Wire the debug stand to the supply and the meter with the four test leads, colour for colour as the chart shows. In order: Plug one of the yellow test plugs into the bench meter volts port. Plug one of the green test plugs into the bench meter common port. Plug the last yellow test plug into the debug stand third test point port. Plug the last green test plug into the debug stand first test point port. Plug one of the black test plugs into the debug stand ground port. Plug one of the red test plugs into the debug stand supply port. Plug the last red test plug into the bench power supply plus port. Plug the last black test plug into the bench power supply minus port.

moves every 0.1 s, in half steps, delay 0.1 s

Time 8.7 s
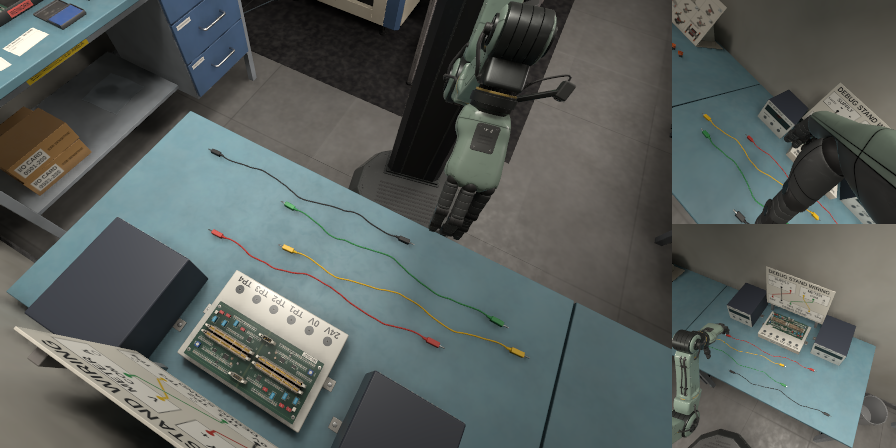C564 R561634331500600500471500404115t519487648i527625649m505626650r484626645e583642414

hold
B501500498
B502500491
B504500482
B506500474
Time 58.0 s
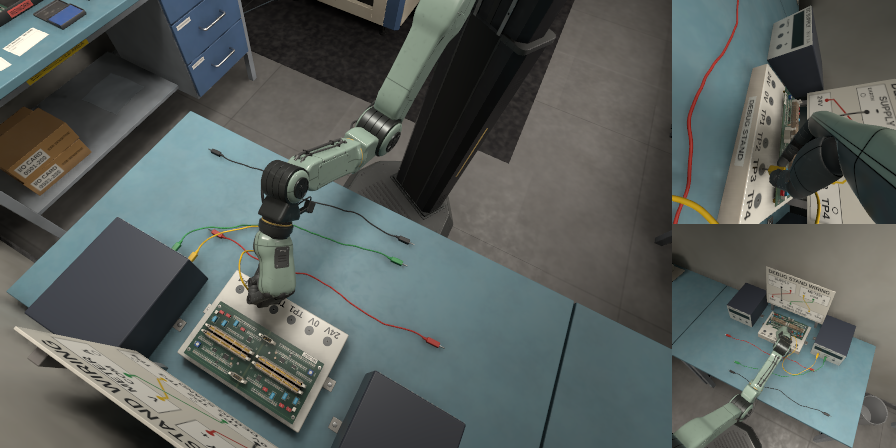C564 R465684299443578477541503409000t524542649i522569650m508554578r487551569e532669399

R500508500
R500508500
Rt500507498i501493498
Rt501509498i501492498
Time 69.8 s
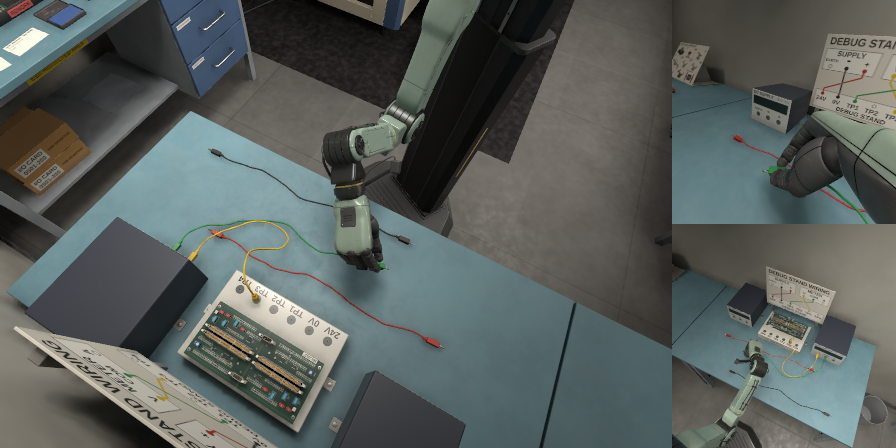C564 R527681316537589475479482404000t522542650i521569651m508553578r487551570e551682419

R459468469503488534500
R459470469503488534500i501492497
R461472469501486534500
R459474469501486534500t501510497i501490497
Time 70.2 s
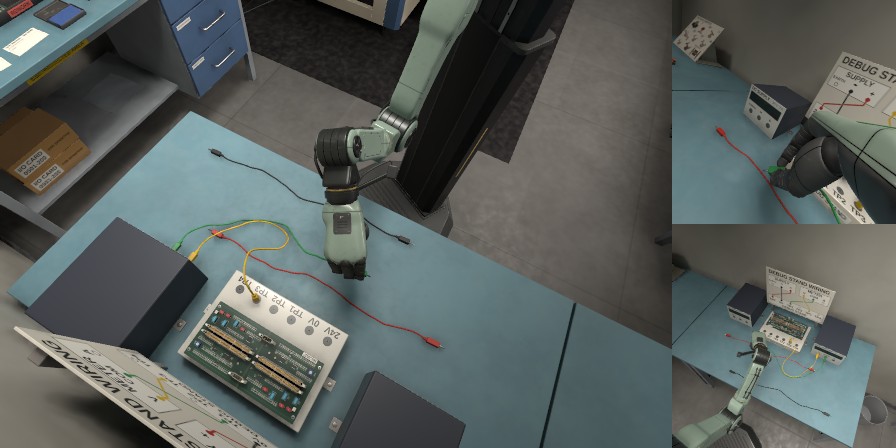C564 R517674309515597479494480402000t522542650i521569651m508554578r487551570e545677408

R457478469501486534500t502512497i502489497m500500499r500501499
R457480467501486534500t502513496i502488496m500500498r500501498
R455486468501488534500t502514496i502486496
R455492468501488534500t501515495i502485495
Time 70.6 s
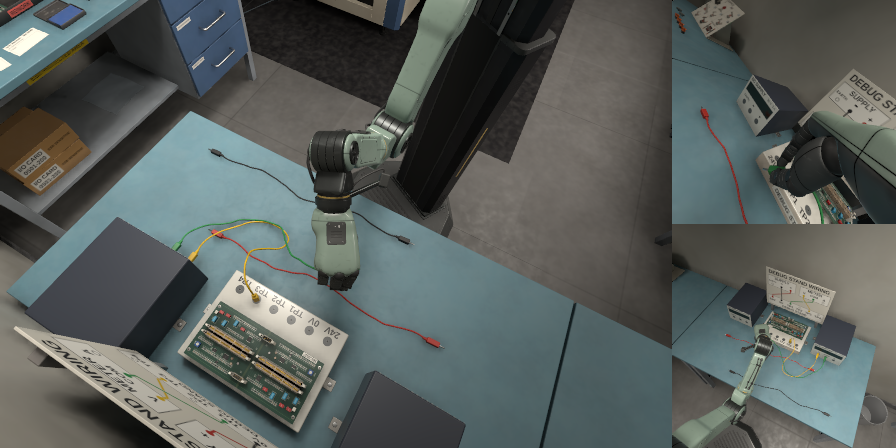C564 R506670302492598480510481402000t524543649i521569651m508554577r487552568e540672399

R455496468501486534500i503484495
R455502468501486534500r500500499
R455508468501488534500m500501499
R455514468501488534500
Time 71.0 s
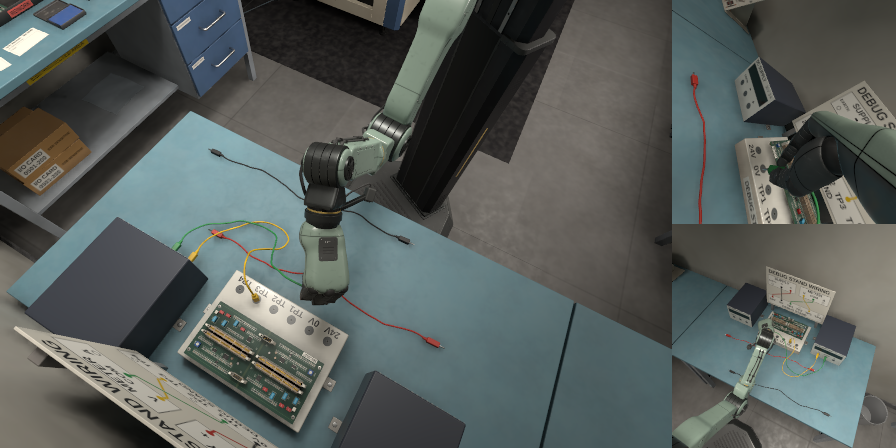C564 R496670296472594480523486404000t524543649i522569651m508554576r487552568e539669395

R457520469501486534500
R464530475501486534500
R472538482499486534500
R485540489499488530500
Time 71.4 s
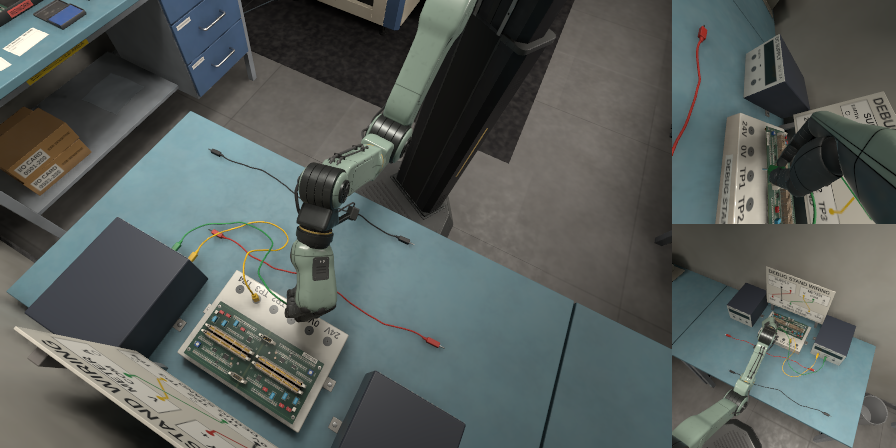C564 R486676288449583476537496407000t524543649i522569651m508554576r487552567e539668394

R496538496500492522500
R500528500499496512500
R502520502t500513496i501486495
R500510500500500502500t499509497i501490497
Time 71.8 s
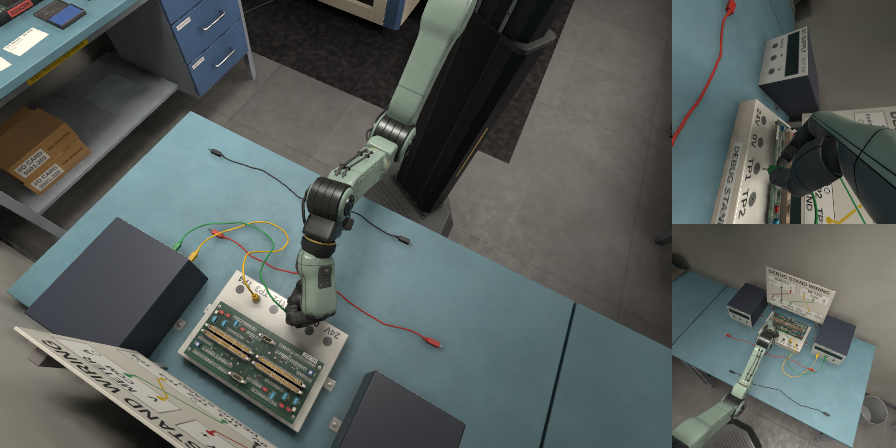C564 R485682288441577474541500409000t524543649i522569651m508554576r487552567e542670396

Rt498507498i501491498m500499501r500500501
Rm500499502r500500502
Rt499508498i501491497r500499502
Rm500500502
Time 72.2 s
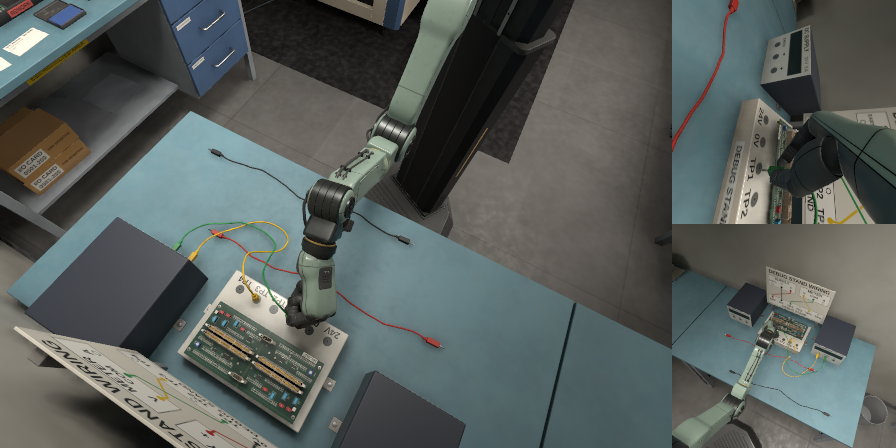C564 R485683288441576474540500409000t523542649i521569652m508553577r487551569e542671397

hold
R502502500502500500500
hold
R502502500504500498500
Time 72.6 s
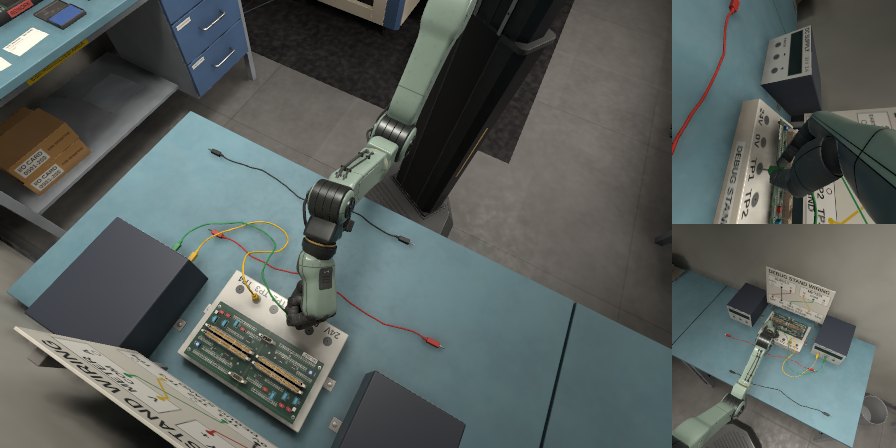C564 R485683288441577475540501409000t523542650i521569651m508554578r487551569e542671396

R500502500
R500506498
R500510500
R500508500
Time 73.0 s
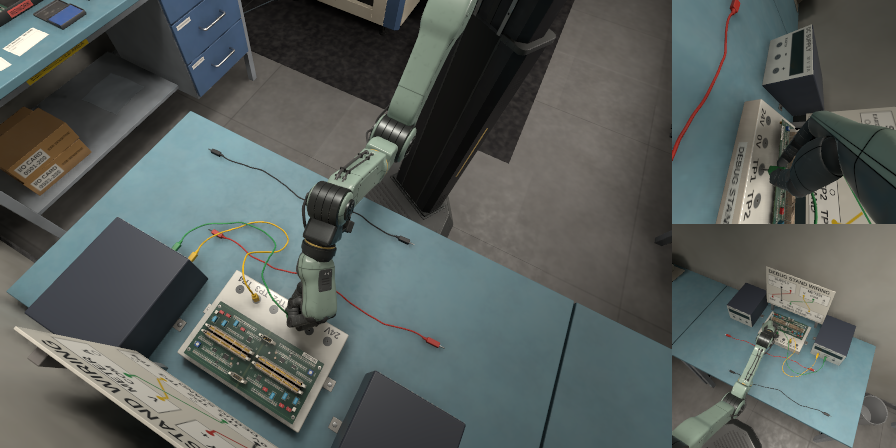C564 R485684288442578476540502409000t523542650i521569651m508554578r487551569e542670396

R500506500
R500508500
R500508502
Rt500509497
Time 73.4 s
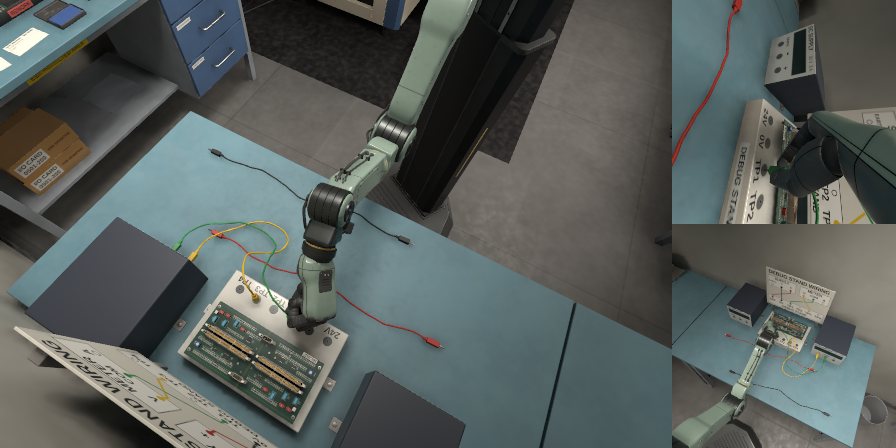C564 R485686288442577476540502409000t523542649i521569651m508554578r487551569e542671396

Rt501511497i502489497m500500499
Rt501512496i502488496m500500498r500501499
Rt501513496i502486496
R500506500t502520493i504479492
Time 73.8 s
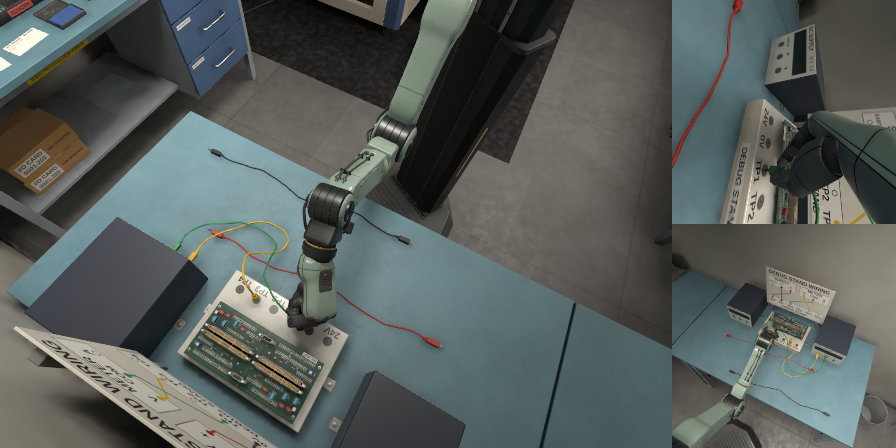C564 R485686288442577476541502409000t523543649i521569651m508554577r487551569e542671396

R500510502t503530488i506470487
R500514504t503532487i506468485
R499520506
R497524506r500500499
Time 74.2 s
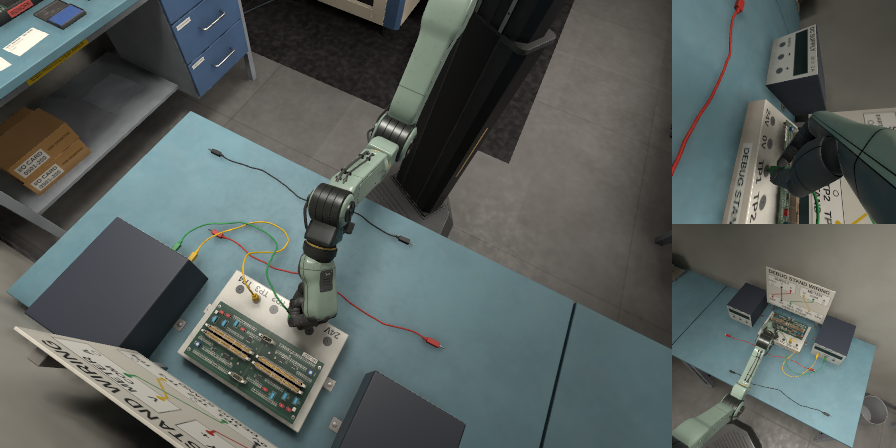C564 R485687288442577475541501409000t523544649i521568651m508554577r487552568e543671397

R495530506m500500499
R495534506
R492532505t501531487i507467485
R490530503
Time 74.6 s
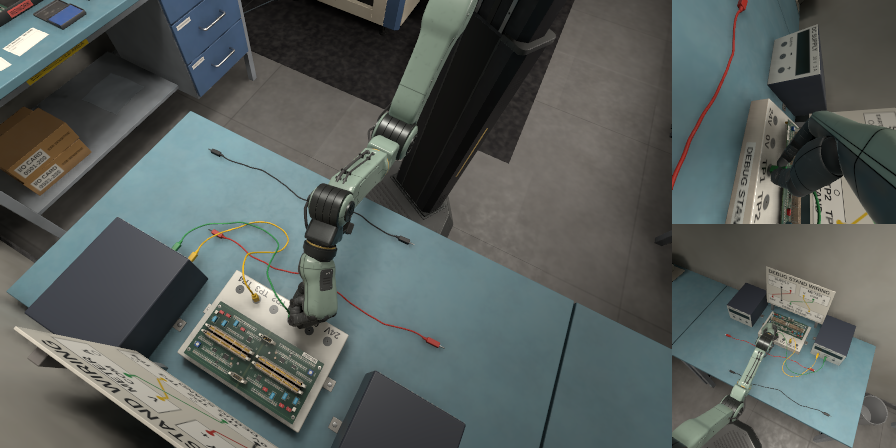C564 R485689289441577474541501409000t522545649i521569651m509554576r487552567e543672398

R490526503
R490526503
hold
R490526503
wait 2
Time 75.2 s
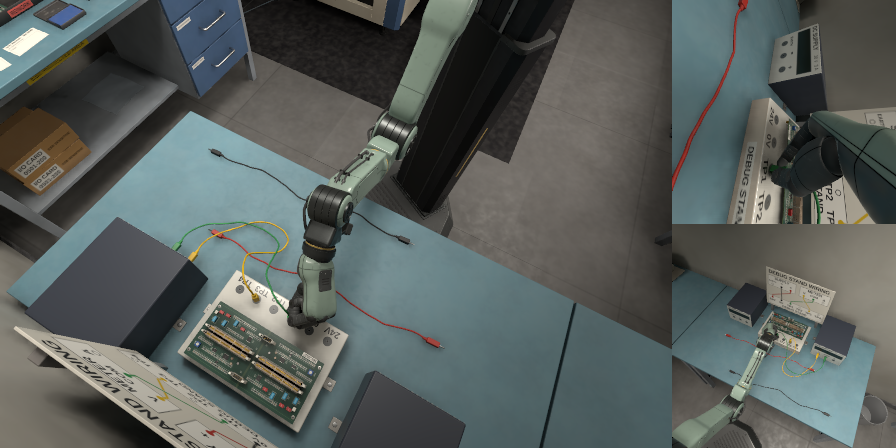C564 R485689288442577474541500409000t522545649i521569651m509554576r487552567e543672398

R494516502
R498506502
R500502500
R500498500t501523491i505474490
R500498502t500508497i502491497
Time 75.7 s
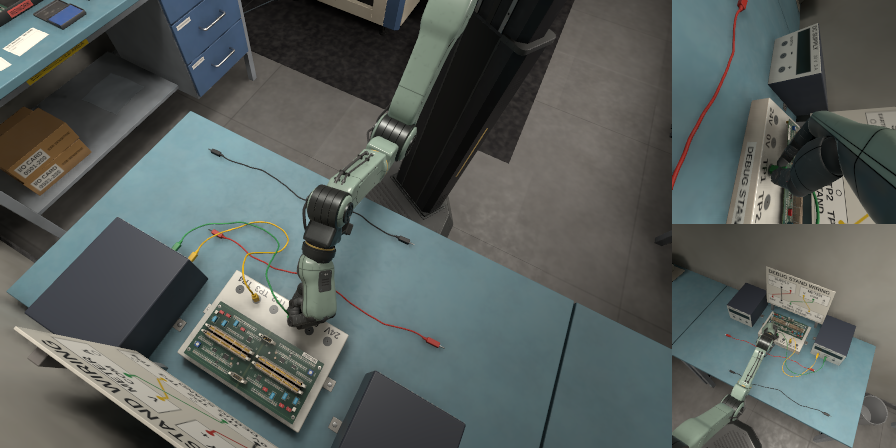C564 R485688288442578475541501409000t522544649i521569651m509554576r487552567e543672398

Rt499500500i500501500
Rt499500500
Rt499500500
Rt500499500i500500499
Rt500497499i500502499
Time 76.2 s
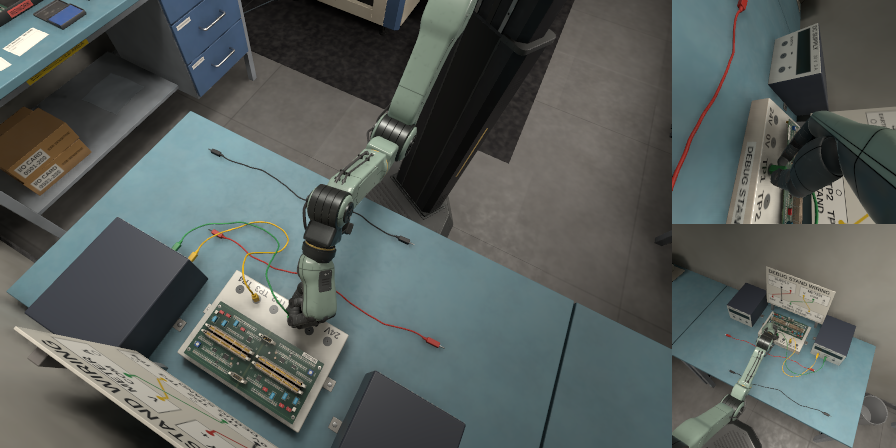C564 R485688289442578476540502409001t522543649i521572652m509554576r487552567e543672398

Rt499493499i499506499m500499503r500499503
Rt498492500i499508499m500500505r500497507
Rt498496500i499504499m500497507r500497508
Rm499499508r500498507
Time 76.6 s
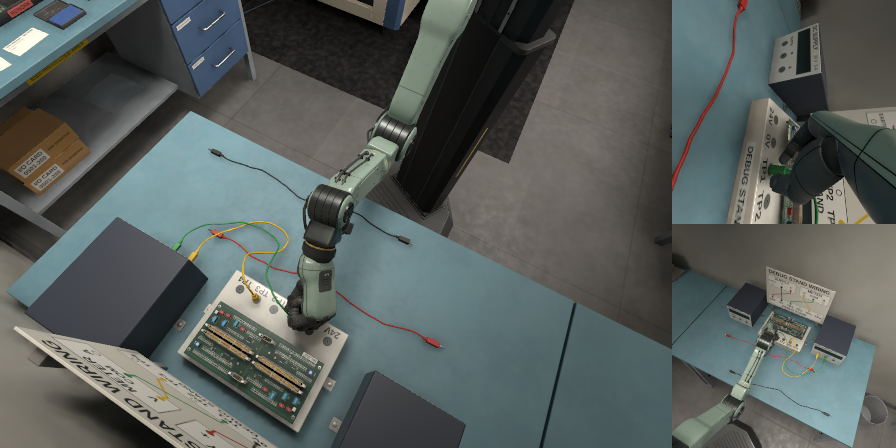C564 R485688289442578476540502409012t520535649i520579650m509553581r487549574e543672397

Ri500498500m499501505r500500505
Rm500502504
R504494502m500500503r500500502
R508488503m500500503
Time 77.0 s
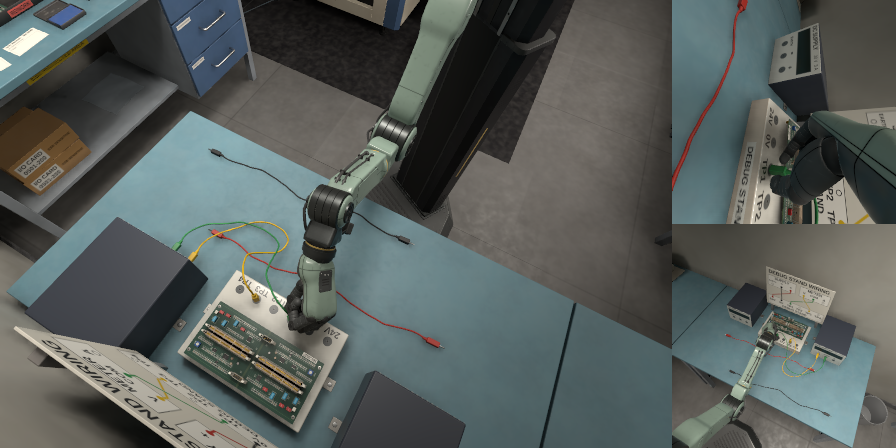C564 R485688289442578476540502409010t520536649i521577650m508553587r487548579e543672397

R517478507m500500502r500500501
R525472512500502496500m500500502
R532474523499506486500
R535480533500510478500
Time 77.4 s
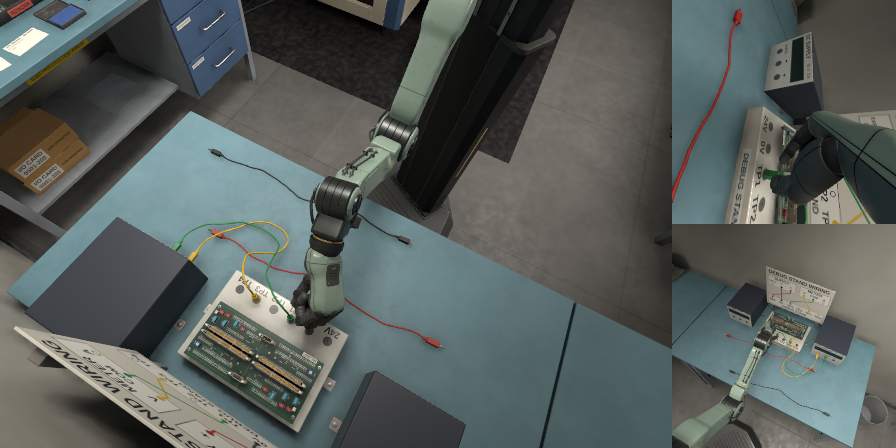C564 R491683292445580476539499408010t520536649i521577650m508552590r487548580e544673399

R535486539500512472500
R536492541499512466500
R536496543499512464500
R536496543501514466500
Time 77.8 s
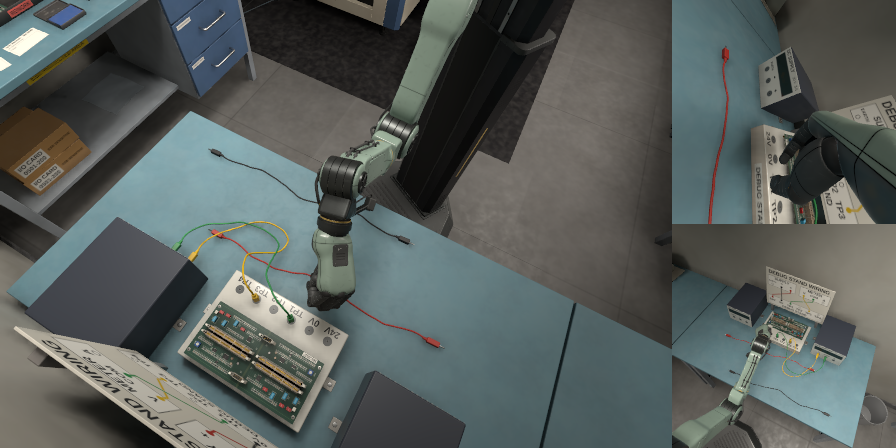C564 R500681301463591479529490405010t520536649i521577650m508552590r487548580e545675403

R536500543501514466500
R534500543499514464500
R534502543499514464500
R534502543499514466500
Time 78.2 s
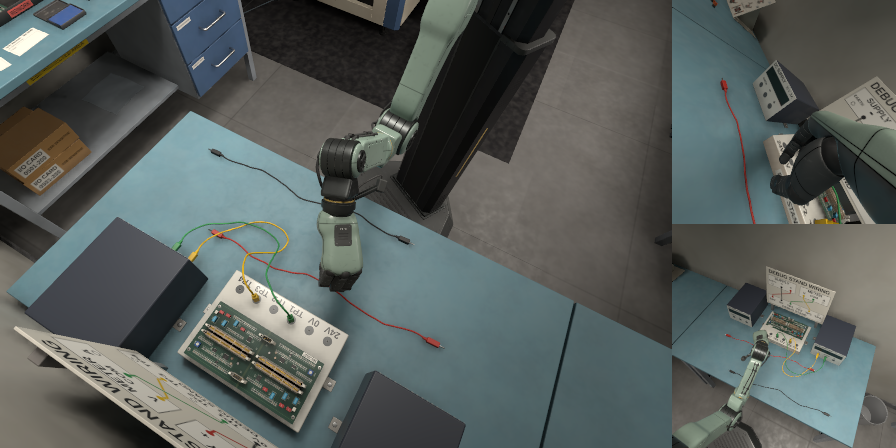C564 R508681310486597482515484403010t520536649i521577650m508552590r487548580e546678409

R534504545499514466500
R534504545501512466500
R534504545501512466500
R534506543499514464500
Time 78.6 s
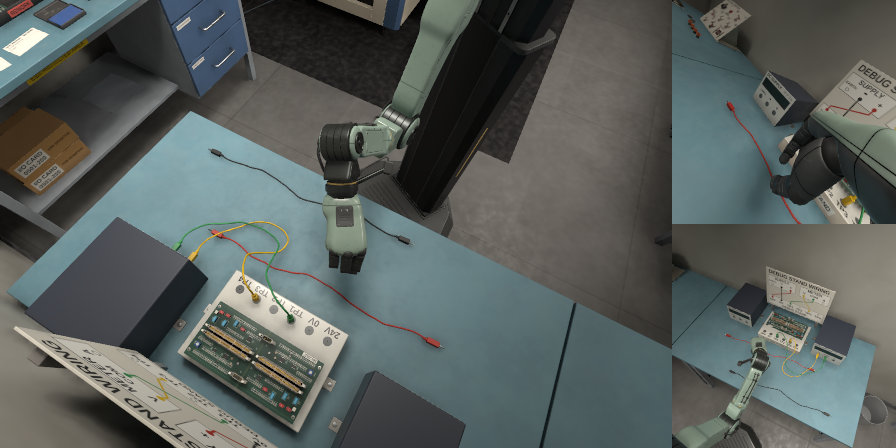C564 R517682320509598481501481402010t520536649i521577650m508552590r487548580e549681417

R534508543499514464500
R534508543499512466500
R536510543499512466500
R536512543499512466500
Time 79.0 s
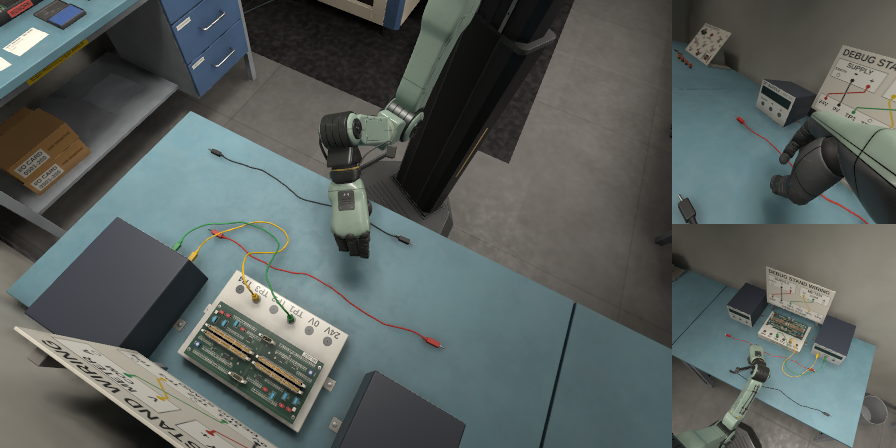C564 R526683330532592478486482403010t520536649i521577650m508552590r487548580e555685427

R536514543499512466500
R536518543499514466500
R537522539499514466500
R535524537499512466500
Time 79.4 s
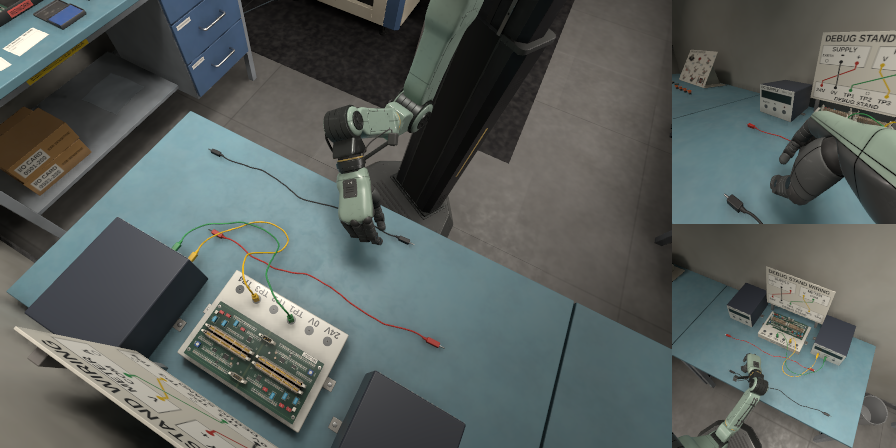C564 R534686338550582473473485405010t520536649i521577650m508552590r487548580e561687435

R533528531499512466500
R528534526499512468500
R523532516500510476500
R517528509501506484500
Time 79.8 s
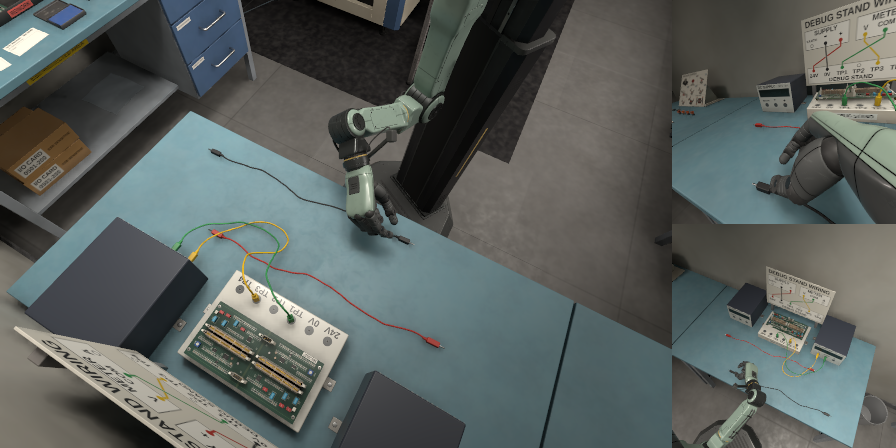C564 R541692344566568467461493408010t520536649i521577650m508552590r487548580e571687445

R510520503499502492500
R504512500
hold
R500502500
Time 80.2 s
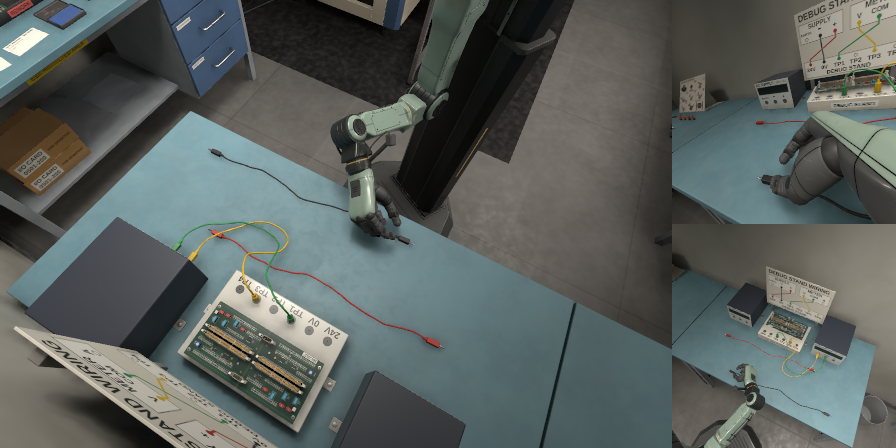C564 R543695345569564466460495409010t520536649i521577650m508552590r487548580e575687449

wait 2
R508506497500502500500
R516514495500504500500
R521524492500508500500
R523530490500508502500
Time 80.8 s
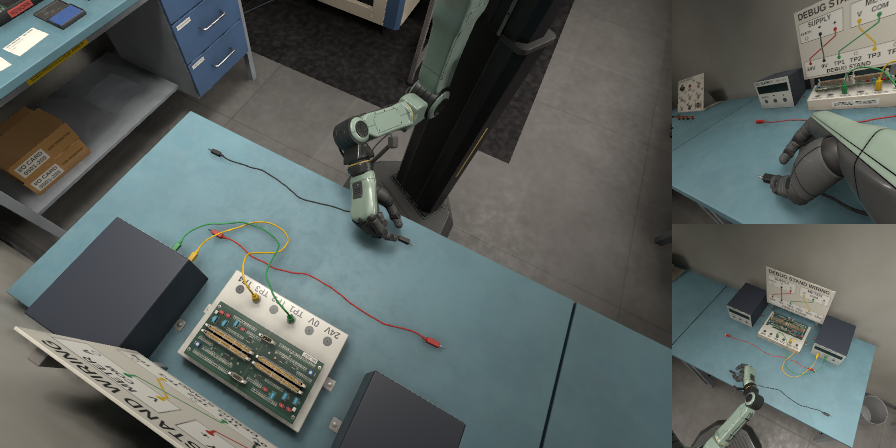C564 R546698344568564464458495410010t520536649i521577650m508552590r487548580e577687451

R519530492500506502500
R514526495500504500500
R508520497
R506518498
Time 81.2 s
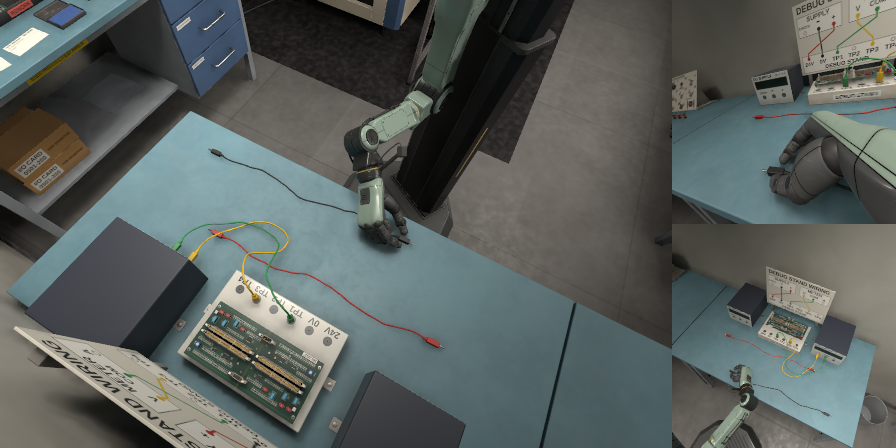C564 R549703342566565462454494411008t523537648i521577650m508552590r487548580e579686455

Rt495501500i500497500
Rt495502500i500496500
hold
Rt495503500i500495500
Rt495503500i500495500
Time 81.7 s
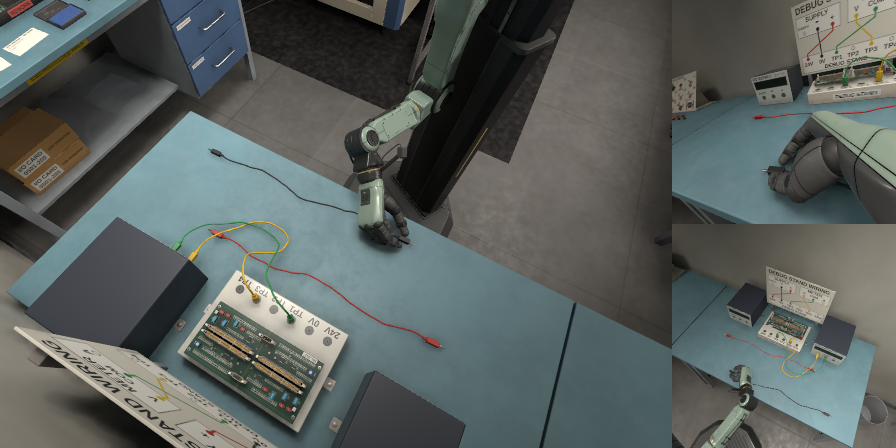C564 R549703342566564461454494412006t524538649i521574650m508552590r487548580e580686455

Rt495504500i500494500
Rt495504500i501493500
Rt495505500i501492500
Rt495505500i501491499
